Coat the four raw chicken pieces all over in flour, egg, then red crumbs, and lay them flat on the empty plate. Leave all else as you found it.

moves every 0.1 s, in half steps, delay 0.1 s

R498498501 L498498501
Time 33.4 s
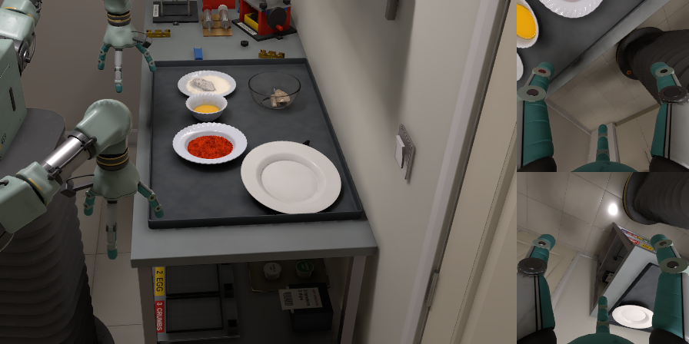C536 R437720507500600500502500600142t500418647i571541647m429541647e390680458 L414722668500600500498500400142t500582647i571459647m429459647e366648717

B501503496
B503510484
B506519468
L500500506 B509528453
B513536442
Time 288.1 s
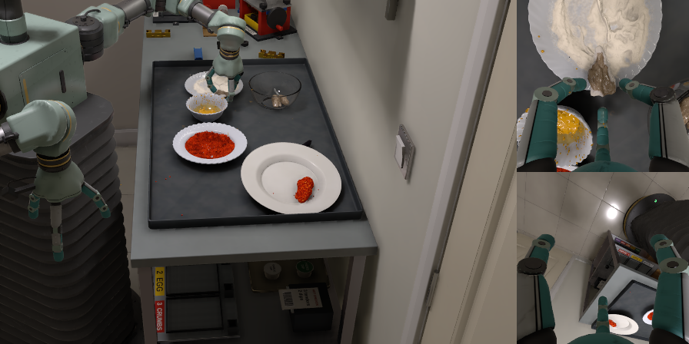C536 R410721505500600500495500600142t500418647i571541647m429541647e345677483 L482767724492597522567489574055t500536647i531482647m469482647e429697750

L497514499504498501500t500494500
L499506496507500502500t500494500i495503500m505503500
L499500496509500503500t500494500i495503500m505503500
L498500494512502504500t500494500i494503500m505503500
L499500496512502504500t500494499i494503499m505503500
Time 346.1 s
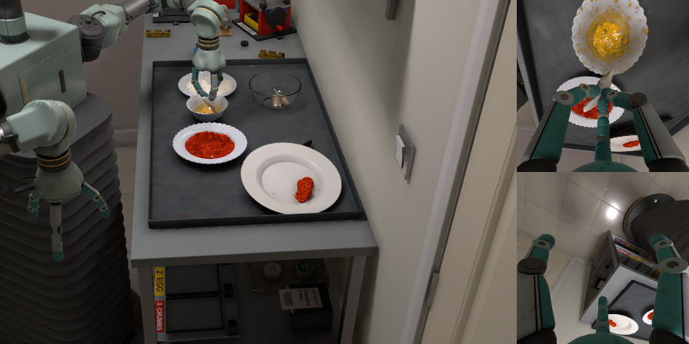C536 R410721505500600500495500600142t500418647i571541647m429541647e345677483 L472747684502600492570504572003t500506645i512494646m491496646e434694748

L510498454475618496500
L509498453475616489500
L509498453475614481500
L507496453476612472500
L507498453473610465500
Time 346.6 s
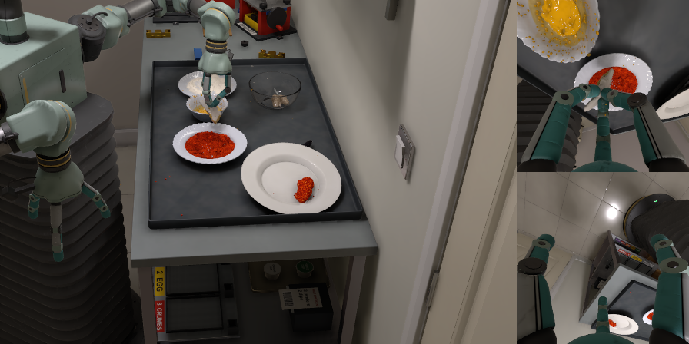C536 R410721505500600500495500600142t500418647i571541647m429541647e345677483 L475748674494597478600506498003t500506645i512494646m491496646e438696745

L507498453471608459500
L507498453469608458500
L507498453468608456500
L507498453468606456500
L507500453469606458500
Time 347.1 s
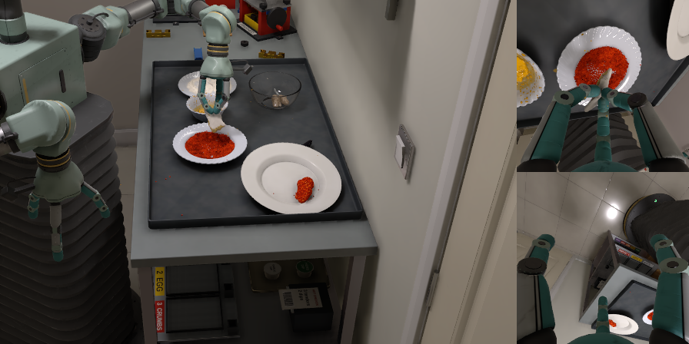C536 R410721505500600500495500600142t500418647i571541647m429541647e345677483 L477747664496593463569475432003t500506645i512494646m491496646e439697744

L510504454469606458500
L510524454470604460500e533518478
L509548459472594461500e534522476
L507566470479572469500e528522478
L504576486487546479500e520524483
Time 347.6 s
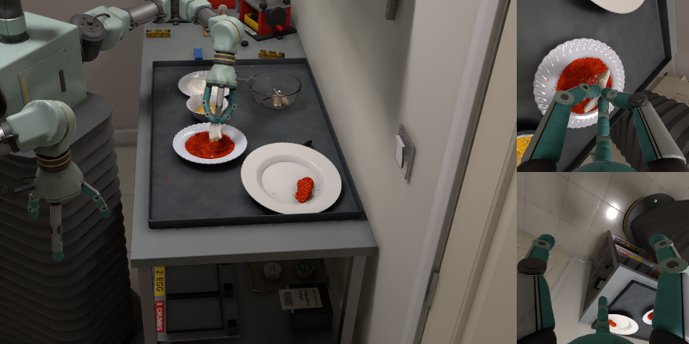C536 R410720505500600500495500600142t500418647i571541647m429541647e345677483 L479751654488585449499448414003t500506645i512494646m491496646e443700742

L504576505492524490500e511518490
L504570518
L502558525
L499542522
L486528515
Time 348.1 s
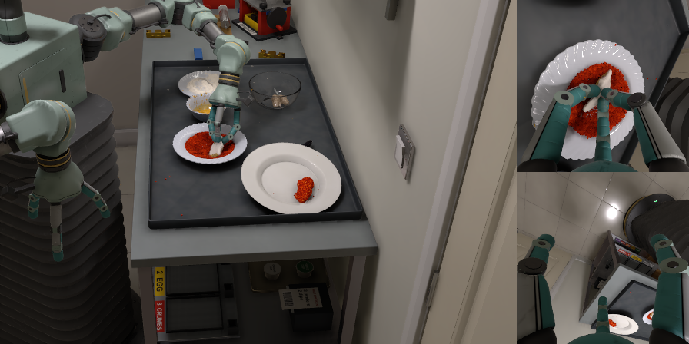C536 R410720505500600500495500600142t500418647i571541647m429541647e345677483 L480765654485583446477444421003t500506645i512494646m491496646e445703740

L473518507
L467510503
L470506499
L481504500m504501498
hold
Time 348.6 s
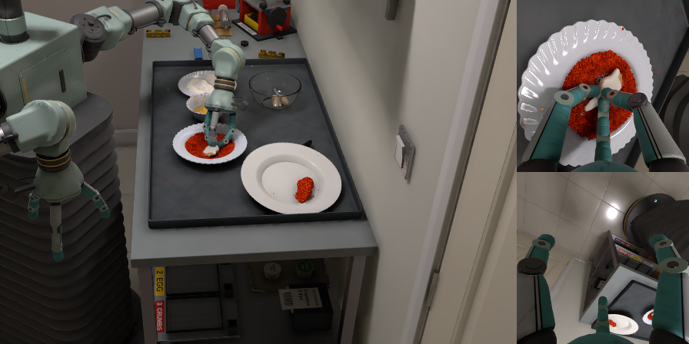C536 R410721505500600500495500600142t500418647i571541647m429541647e345677483 L476770656485583446477444420003t500506645i512494646m491496646e443702742

hold
hold
L496500501
hold
hold
